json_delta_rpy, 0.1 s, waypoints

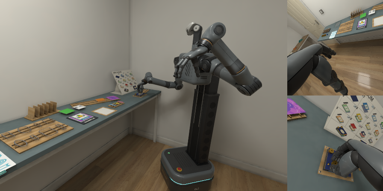R 399 -452 857, 1 1 -100, 52 -86 0, 11, tips 17 34 123, 25 61 124, 6 63 123, -14 43 56. L 386 467 1175, 0 0 -100, -100 0 0, 96, tips 17 13 122, 29 -106 123, 6 -107 125, -18 -107 121. Base. Camera 764 1084 1257, -25 -93 -27, -97 25 3

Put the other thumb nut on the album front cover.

{"right": {"position": {"x": 8.3, "y": 2.8, "z": -10.4}, "rotation": {"roll": 0.1, "pitch": 0.0, "yaw": -0.1}, "grip": 0.00, "thumb": {"thumb_x": 3.0, "thumb_y": 21.8, "thumb_z": -8.4}, "index": {"index_x": -1.0, "index_y": -8.6, "index_z": -3.0}, "middle": {"middle_x": 0.0, "middle_y": -11.3, "middle_z": -4.7}, "ring": {"ring_x": 0.2, "ring_y": 0.1, "ring_z": 0.0}}, "left": {"position": {"x": 0.2, "y": 0.1, "z": -0.4}}, "base": {"forward": -0.1, "left": 0.0, "turn_left": 0.0}}
